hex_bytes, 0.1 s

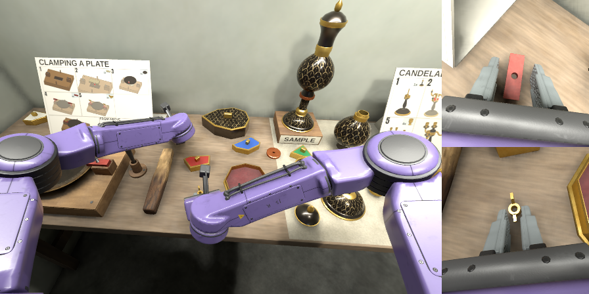R -59 532 308, -18 74 65, 96 -1 28, 20. L -181 530 585, -28 71 65, 92 0 40, 47. Base. Head 3 46. Camera 551, 0 72 70, 100 0 0

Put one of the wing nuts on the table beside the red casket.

800800800800800800B9A800800800800800800ECB800800800800800
